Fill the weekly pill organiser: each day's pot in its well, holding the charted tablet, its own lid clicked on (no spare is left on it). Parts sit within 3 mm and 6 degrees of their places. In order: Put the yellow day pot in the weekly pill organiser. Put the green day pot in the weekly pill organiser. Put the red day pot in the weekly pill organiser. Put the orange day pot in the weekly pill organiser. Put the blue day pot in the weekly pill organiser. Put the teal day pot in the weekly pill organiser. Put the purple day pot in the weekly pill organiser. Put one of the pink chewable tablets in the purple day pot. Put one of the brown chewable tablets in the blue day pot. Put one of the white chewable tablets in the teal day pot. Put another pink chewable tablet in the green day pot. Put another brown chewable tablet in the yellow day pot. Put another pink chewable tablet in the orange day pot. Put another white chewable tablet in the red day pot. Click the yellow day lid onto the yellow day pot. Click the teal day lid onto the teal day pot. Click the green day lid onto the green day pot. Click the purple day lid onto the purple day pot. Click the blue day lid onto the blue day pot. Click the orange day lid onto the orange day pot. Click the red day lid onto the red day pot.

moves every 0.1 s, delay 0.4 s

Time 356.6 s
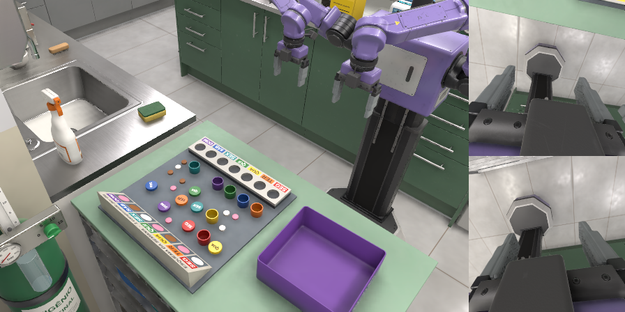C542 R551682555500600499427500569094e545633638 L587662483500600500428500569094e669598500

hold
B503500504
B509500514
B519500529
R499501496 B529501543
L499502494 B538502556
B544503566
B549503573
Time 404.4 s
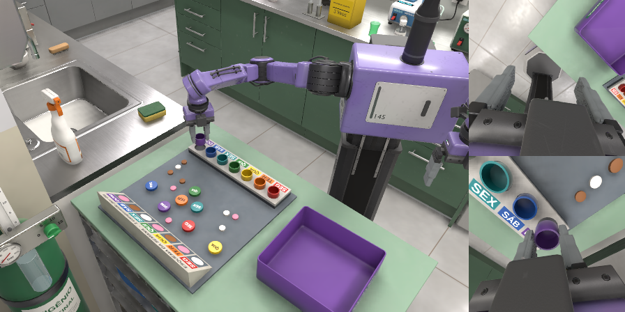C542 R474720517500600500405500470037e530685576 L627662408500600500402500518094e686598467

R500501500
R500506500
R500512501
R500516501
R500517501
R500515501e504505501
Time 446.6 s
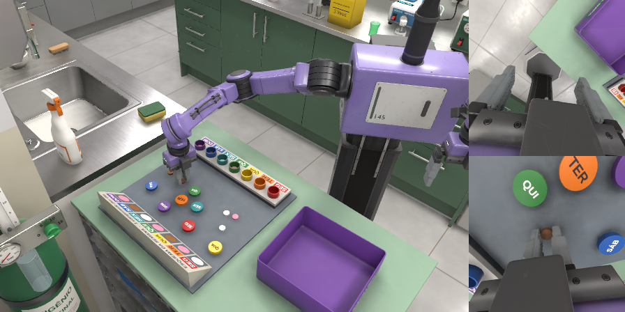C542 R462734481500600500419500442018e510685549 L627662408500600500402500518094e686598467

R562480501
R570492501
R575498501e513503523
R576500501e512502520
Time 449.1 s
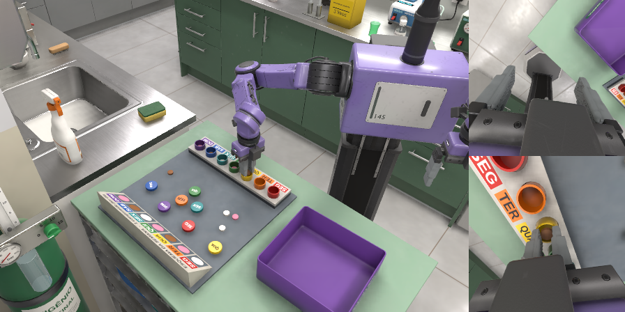C542 R515724481500600500419500442018e517684563 L627662408500600500402500518094e686598467

R500494500
R500490500
R501490500
hold
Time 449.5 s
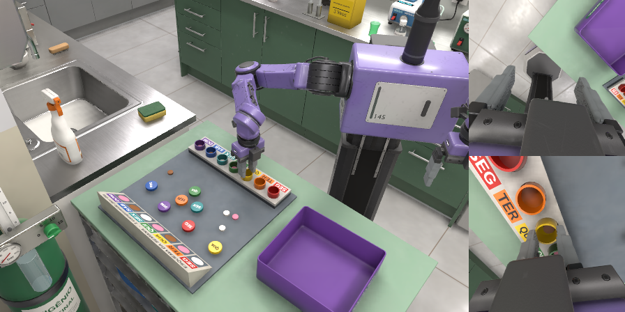C542 R515725481500600500419500442030e517684564 L627662408500600500402500518094e686598467

hold
R500499500
hold
hold
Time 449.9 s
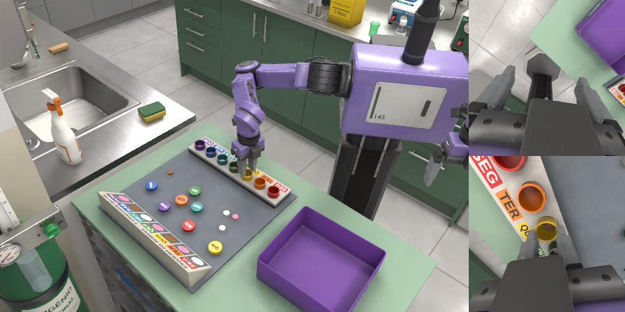C542 R514723481500600500419500442030e517683563 L627662408500600500402500518094e686598467

R494501496500502500490
R489502493500503500500
R489502493
R493502495500502500500
hold
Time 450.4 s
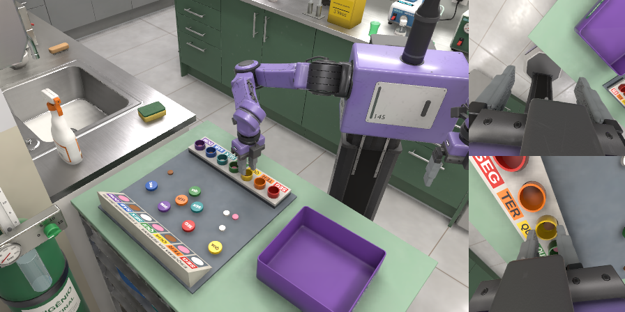C542 R515722481500600500419500442030e517683563 L627662408500600500402500518094e686598467

hold
R500499500
hold
hold
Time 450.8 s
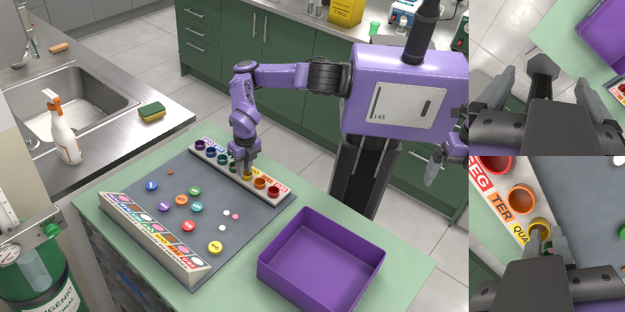C542 R512723479500600501417501444020e515682562 L627662408500600500402500518094e686598467

hold
R500504500
R500509500e503508501
R500512500
R499513500499500501500
R499512499
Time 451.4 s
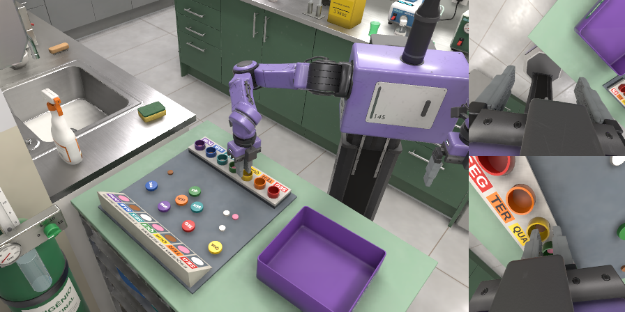C542 R512723479500600500417501444020e515682561 L627662408500600500402500518094e686598467

R499511499
R500509500500500500500
R500507500
hold
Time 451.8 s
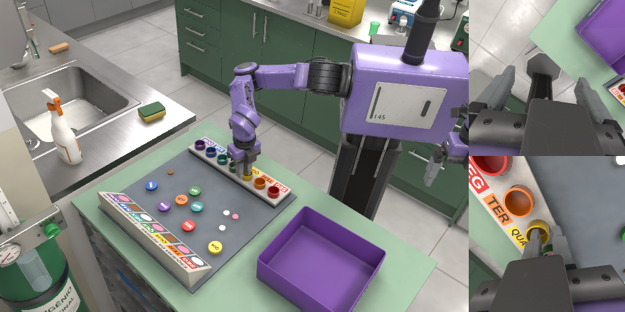C542 R511726479500600500417500444020e516684562 L627662408500600500402500518094e686598467

R500502500
R501501501
hold
R502501501
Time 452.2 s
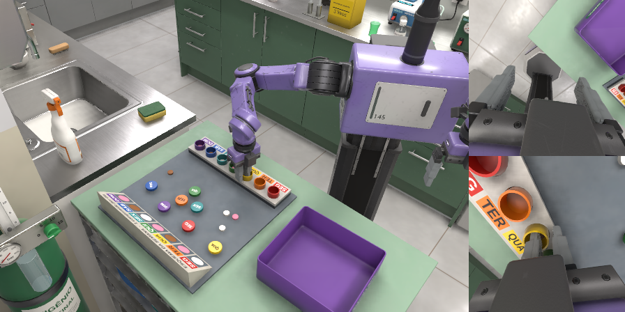C542 R511729479500600500417500444020e517686562 L627662408500600500402500518094e686598467

R503501501
hold
hold
R501499501
R500496500
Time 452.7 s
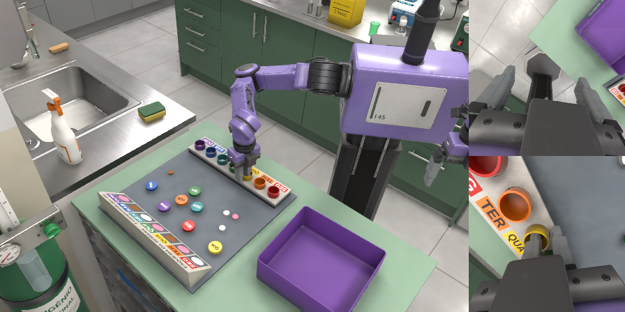C542 R511729479500600500417500444020e517686562 L627662408500600500402500518094e686598467

R499492500
R499488499
R499485500
R501484501500500500510
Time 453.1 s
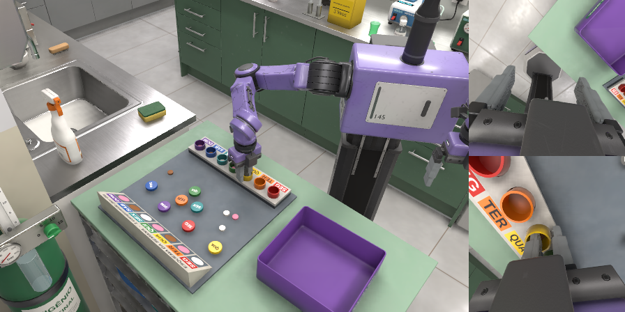C542 R512729479500600500417500444020e517686562 L627662408500600500402500518094e686598467

R506485504
R511489507
R511493507
hold
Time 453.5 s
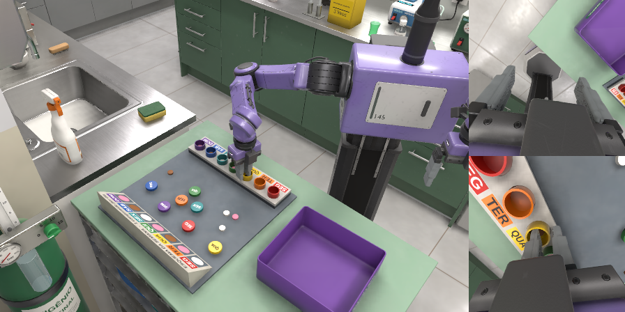C542 R512726479500600500417500444021e516685562 L627662408500600500402500518094e686598467

hold
hold
hold
R497500489500500500497
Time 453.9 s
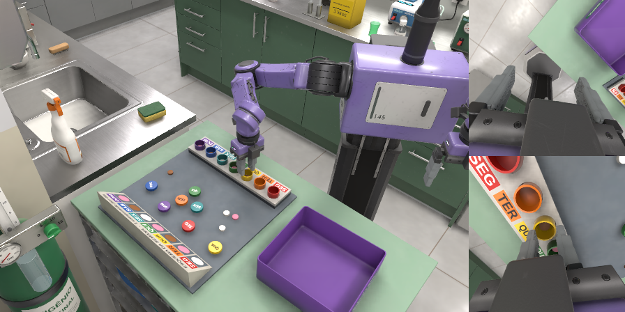C542 R514722481500600500417500444030e517683563 L627662408500600500402500518094e686598467

R494500476500499500497e483494476
R490500458500498500500e473487460
R487500444500496500500
R484501434500496500500
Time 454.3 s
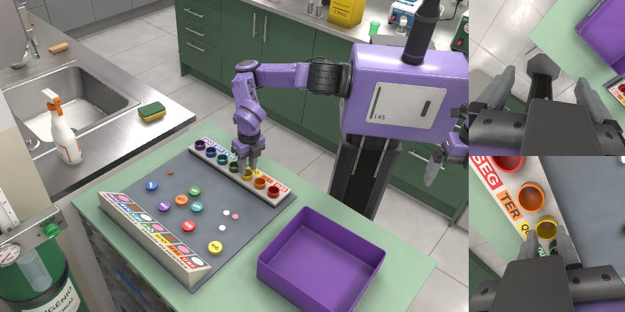C542 R515722481500600500417500444030e517683564 L627662408500600500402500518094e686598467

R483501431500496500500
R483503433499496501500
R484506440499496501500
R488511453
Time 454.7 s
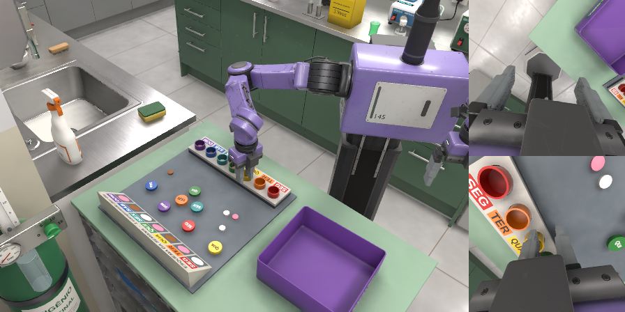C542 R512722469500600500418500442027e510680554 L627662408500600500402500518094e686598467

R492515468
R495513482
R498508492499499500500
hold
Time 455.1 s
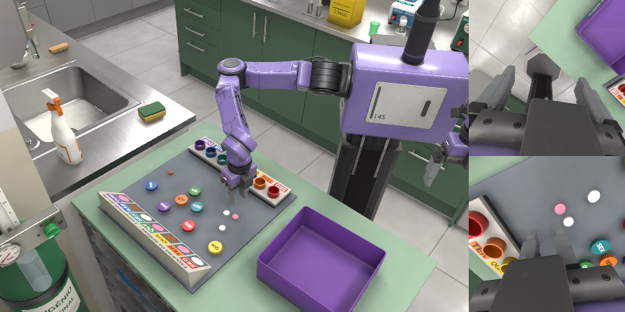C542 R507724449500600501421501439027e502666534 L627662408500600500402500518094e686598467

hold
hold
hold
R500509500
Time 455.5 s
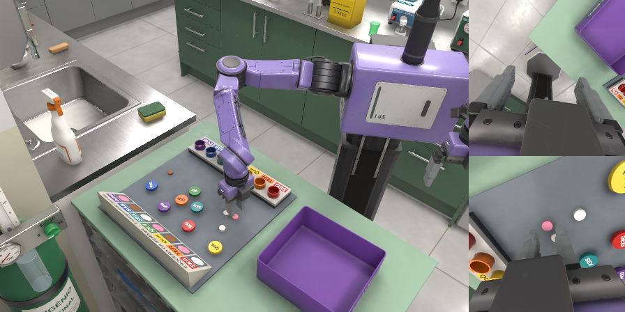C542 R505727443500600501421500438027e501660526 L627662408500600500402500518094e686598467

R500516500
R500521501
R500520500
R500514500
hold
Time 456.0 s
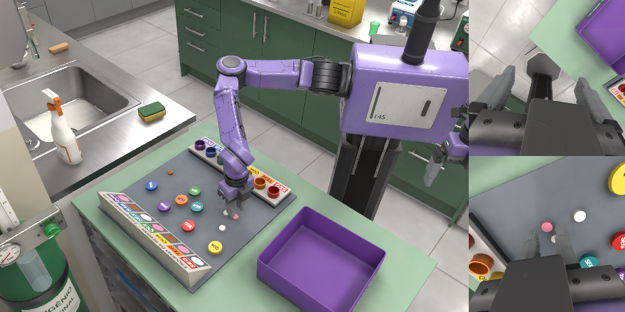C542 R505728443500600500422500438027e501660526 L627662408500600500402500518094e686598467

hold
R500500500499500500488
hold
hold
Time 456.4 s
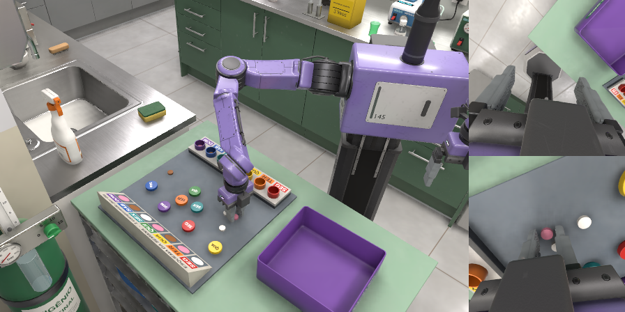C542 R505734443500600501422500438027e501660524 L627662408500600500402500518094e686598467

hold
R500498500
R500489500
R501478502
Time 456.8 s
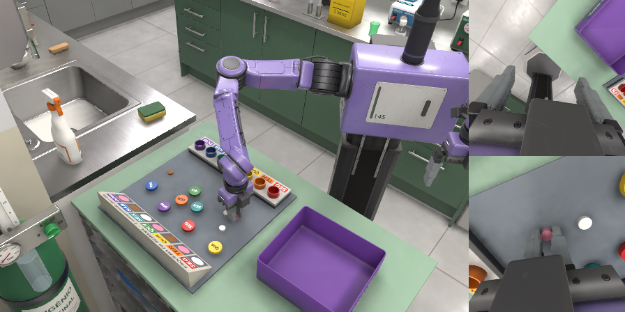C542 R505734443500600500422500438018e501660524 L627662408500600500402500518094e686598467

R506466508
R512459517
R522466531
R530478543
R535490551
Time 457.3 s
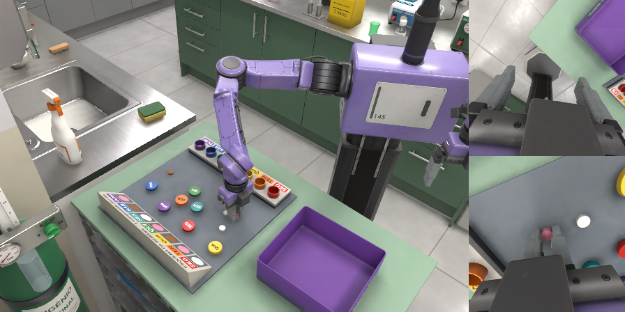C542 R505732443500600500422500438018e501660525 L627662408500600500402500518094e686598467

R536496553501500500500
R534499550
R530501544
R524504534
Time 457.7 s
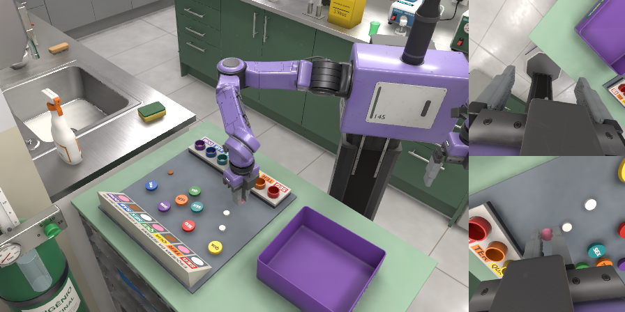C542 R510721450500600499422499438018e502666534 L627662408500600500402500518094e686598467

R517507524
R510507514
hold
hold
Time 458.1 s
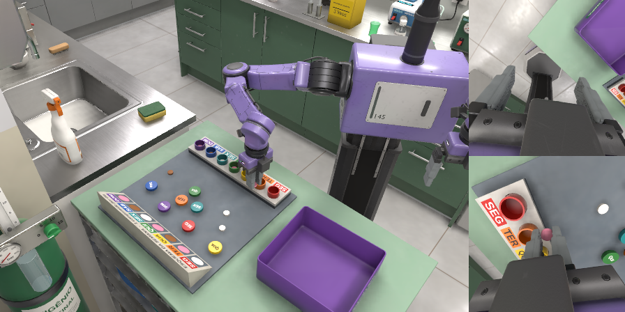C542 R520720465500600499422499438018e507677548 L627662408500600500402500518094e686598467

hold
hold
R501503501
R500505501
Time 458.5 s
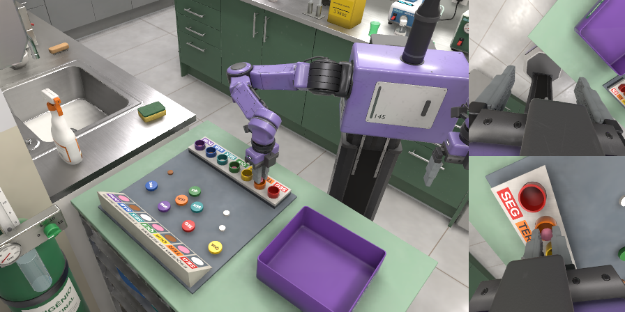C542 R525722471500600500422500438018e510680553 L627662408500600500402500518094e686598467

R500507501
R500507501
R500505500
R500504500500500500512
hold
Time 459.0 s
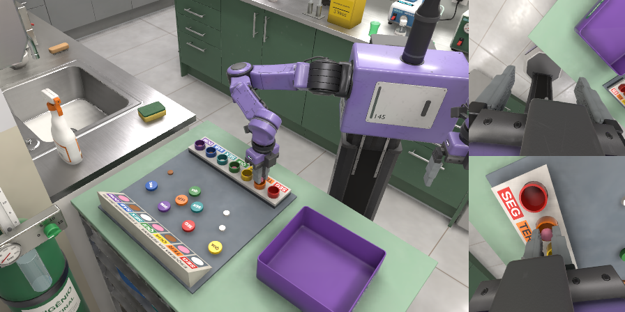C542 R525723472500600500422500438018e510680553 L627662408500600500402500518094e686598467

hold
hold
R500499500
R501494500
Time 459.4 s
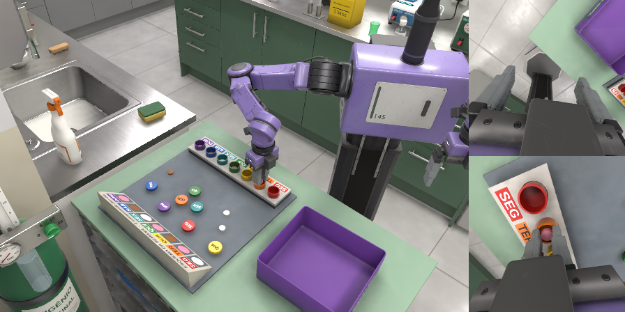C542 R525725472500600500422500438030e510681554 L627662408500600500402500518094e686598467

R501490500
R501490500
R500493500
hold
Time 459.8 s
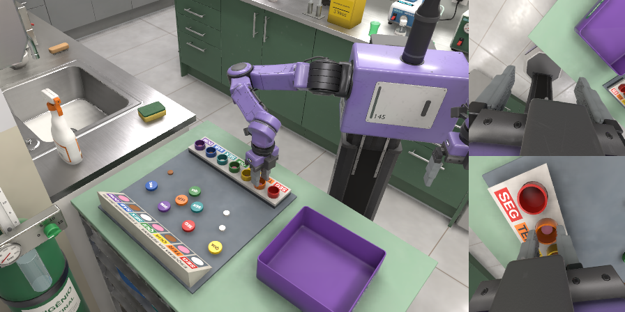C542 R525725472500600500422500438030e510681554 L627662408500600500402500518094e686598467

hold
hold
hold
R492500493
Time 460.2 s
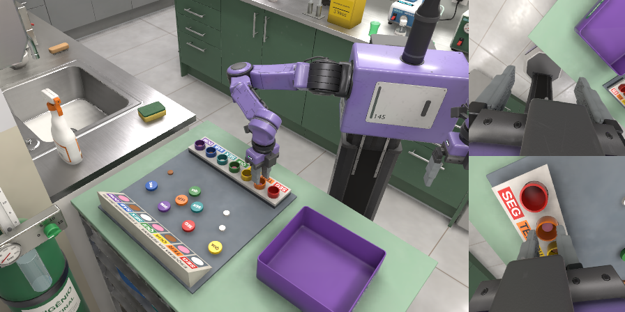C542 R525723472500600500422500438030e510680553 L627662408500600500402500518094e686598467

R483500484
R471500472
R461500463
R455500456
R452501454
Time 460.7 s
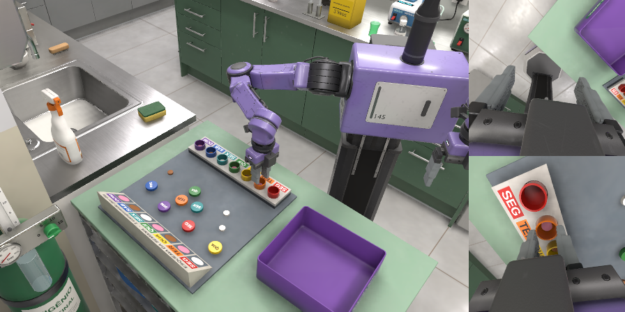C542 R525722472500600500422500438030e510680553 L627662408500600500402500518094e686598467

R453503456
R458506461
R468511470
R478514480
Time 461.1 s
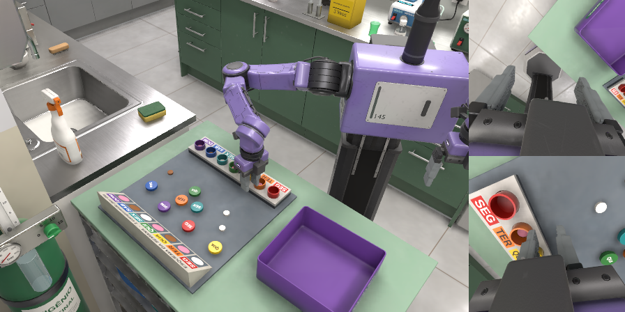C542 R515722462500600501422501438030e505675545 L627662408500600500402500518094e686598467

R488512489
R494508495
hold
hold
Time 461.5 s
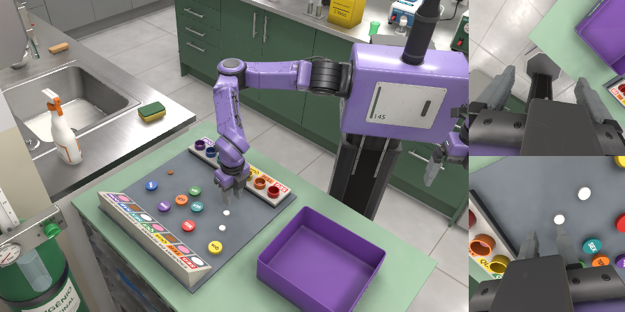C542 R501724450500600501422501438030e502665533 L627662408500600500402500518094e686598467

hold
hold
R501508500
R501516500
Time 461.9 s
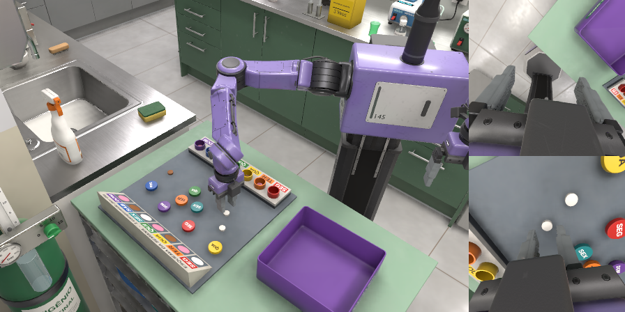C542 R498727447500600500422500438030e501663530 L627662408500600500402500518094e686598467

R501521500
R500520500
R500514500
hold
hold
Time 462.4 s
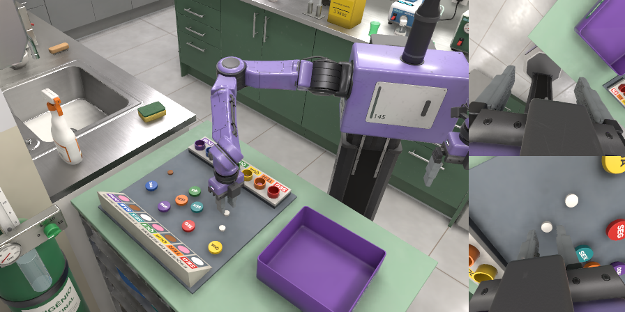C542 R498729447500600500422500438030e501663530 L627662408500600500402500518094e686598467

R500500500500500500485
hold
hold
hold
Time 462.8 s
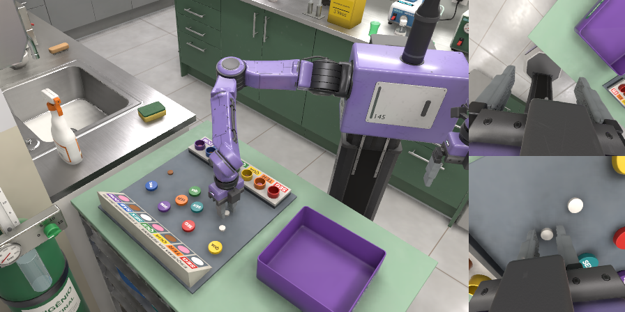C542 R498734447500600500422500438030e501662529 L627662408500600500402500518094e686598467

R500498500
R501488501
R503476501
R512464505
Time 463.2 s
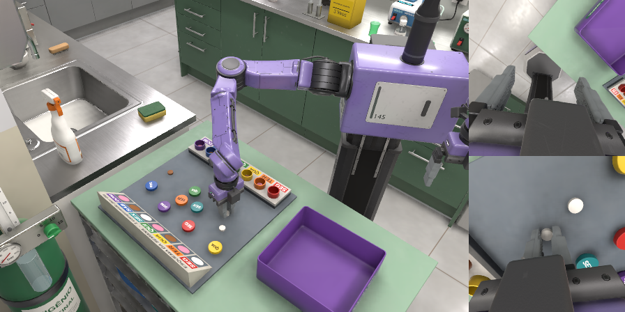C542 R498734447500600500422500438018e501662529 L627662408500600500402500518094e686598467

R525459511
R541467518
R554479523
R562491527
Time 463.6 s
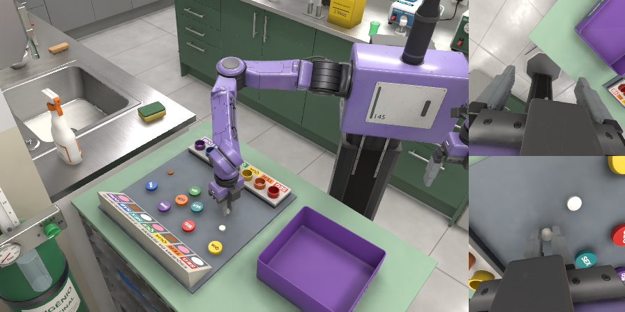C542 R499730447500600500422500438018e501663529 L627662408500600500402500518094e686598467

R565497528
R562500527
R556501524
R544505519
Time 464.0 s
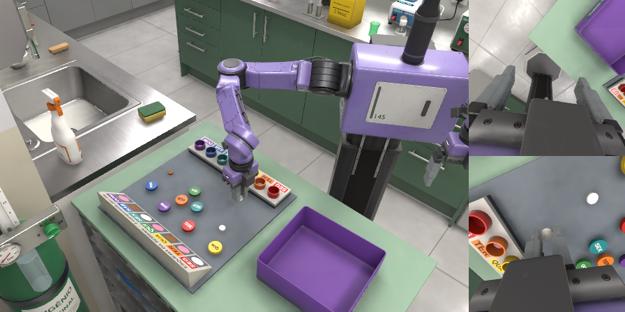C542 R511721452500600500422499438018e502667535 L627662408500600500402500518094e686598467

R531507514
R518507508
R509505504
hold
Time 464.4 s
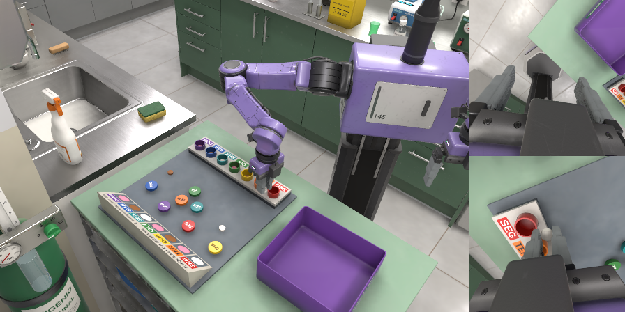C542 R529721460499600500422499438018e503670539 L627662408500600500402500518094e686598467

hold
hold
R500502500e501506500
R500504501e501505501
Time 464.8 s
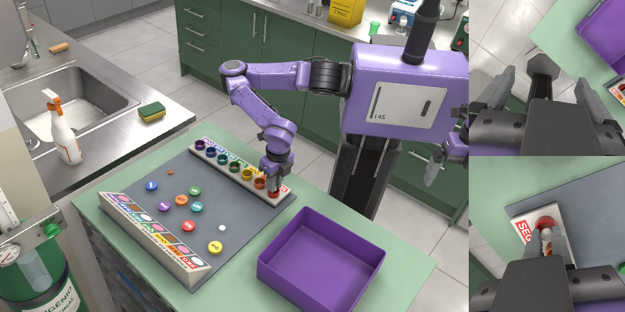C542 R535722462500600500422500438018e503671540 L627662408500600500402500518094e686598467

R500506501
R500507501
hold
R500504500500500500512
hold
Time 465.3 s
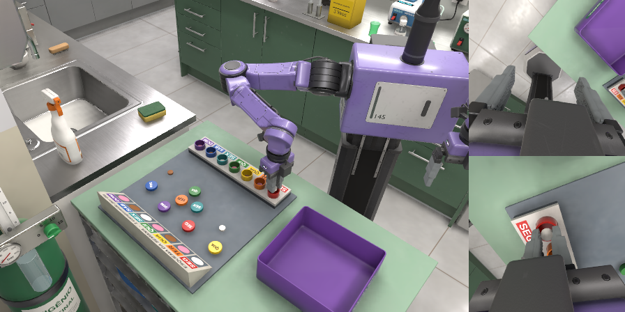C542 R535723462500600500422500438018e504672540 L627662408500600500402500518094e686598467

hold
hold
R500499500
R501494500
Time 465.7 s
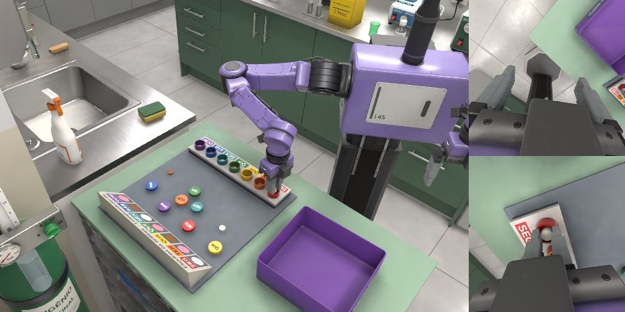C542 R535725463500600500422500438029e504672540 L627662408500600500402500518094e686598467

R501490500
R501490500
R500493500
hold
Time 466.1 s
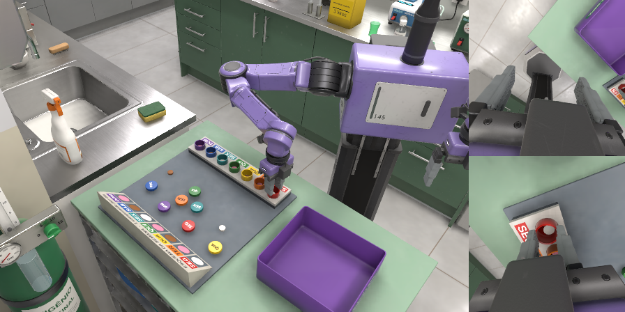C542 R535725462500600500422500438030e504672540 L627662408500600500402500518094e686598467

hold
hold
R495501496500501500490
R490502492
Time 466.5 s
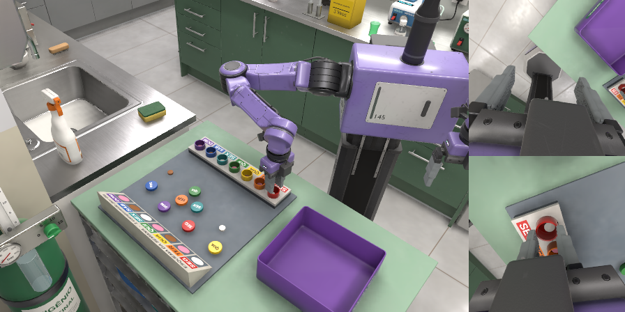C542 R535722462500600500422500438030e504672540 L627662408500600500402500518094e686598467

R490502492
R493502494500501500500
hold
hold
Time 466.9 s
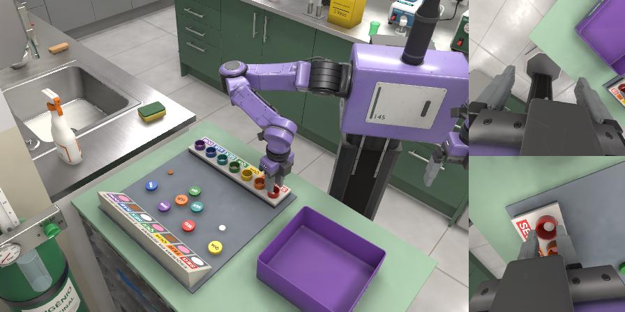C542 R535722462500600500422500438020e504672540 L627662408500600500402500518094e686598467

hold
hold
hold
R500504500
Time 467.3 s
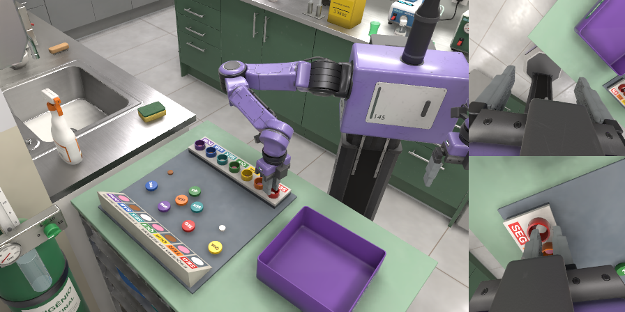C542 R532723460500600500421500439020e503671539 L627662408500600500402500518094e686598467

R500508500
R499512500
R499513500
R499512500
R499510500
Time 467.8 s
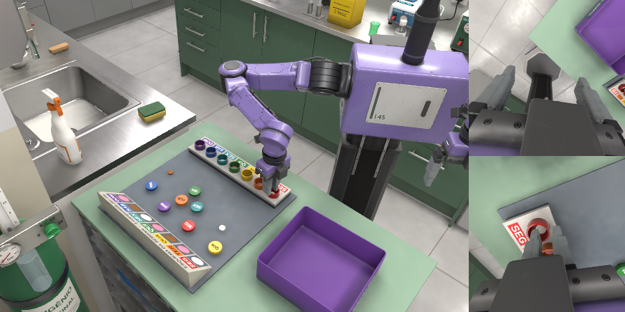C542 R532723460500600500421500439020e503671539 L627662408500600500402500518094e686598467

R499508500
R499507500
hold
hold
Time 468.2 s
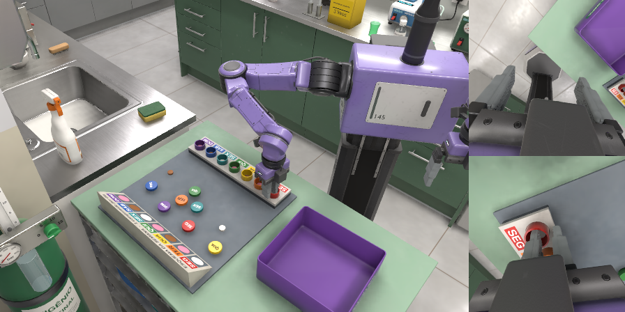C542 R532727460500600500421500439020e503671539 L627662408500600500402500518094e686598467

R501501500
R502501501
R503501501
R503501501
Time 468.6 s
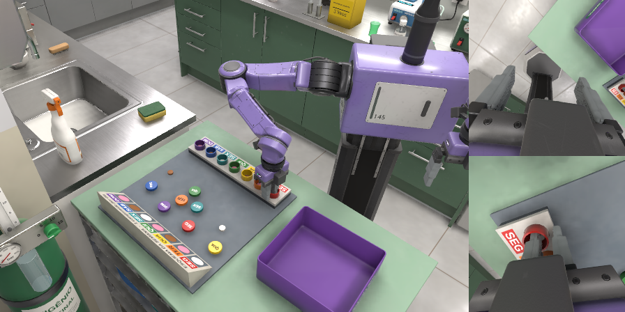C542 R532729460500600500421500439020e503671539 L627662408500600500402500518094e686598467

hold
hold
R501499500
R501496500
R500492500
